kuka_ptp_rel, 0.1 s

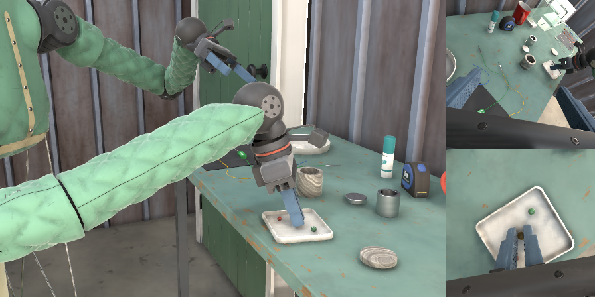R joints 58 25 -57 95 -132 92 40, 880 -43 21, 34 8 -94, 24 -97 0, 11. L joints 15 64 -8 143 48 -61 -125, 630 299 218, 81 -35 -47, -21 -92 32, 110. Torso joints 637. Camera 1069 -800 372, -39 88 -28, 92 40 0

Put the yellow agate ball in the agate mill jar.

R: PTP_REL {A1 0.32, A2 -0.13, A3 0.10, A4 0.21, A5 0.20, A6 0.48, A7 0.20}
R: GRIP(7.7)
